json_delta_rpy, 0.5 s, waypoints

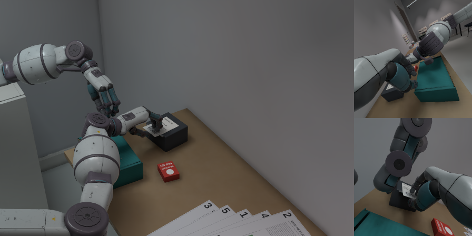R 960 10 85, 57 7 -82, 82 -7 57, 19, tips 22 40 152, 30 79 154, 6 79 154. L 835 108 151, -2 -40 -91, -24 89 -39, 15, tips 22 -40 153, 30 -75 155, 6 -76 154. Base. Camera 242 -1318 1235, 43 68 -59, 85 -53 0

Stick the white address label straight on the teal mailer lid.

{"right": {"position": {"x": 2.5, "y": 0.2, "z": -0.4}, "rotation": {"roll": 0.1, "pitch": -0.1, "yaw": 0.0}, "grip": 0.17, "thumb": {"thumb_x": -1.0, "thumb_y": -3.9, "thumb_z": 1.1}, "index": {"index_x": 0.0, "index_y": 0.7, "index_z": 1.4}, "middle": {"middle_x": 0.0, "middle_y": -0.1, "middle_z": 0.8}}, "left": {"position": {"x": 0.0, "y": 0.1, "z": -0.1}, "thumb": {"thumb_x": 0.1, "thumb_y": 0.5, "thumb_z": 0.2}, "index": {"index_x": 0.0, "index_y": -0.3, "index_z": 0.3}, "middle": {"middle_x": 0.0, "middle_y": 0.1, "middle_z": 0.0}}}
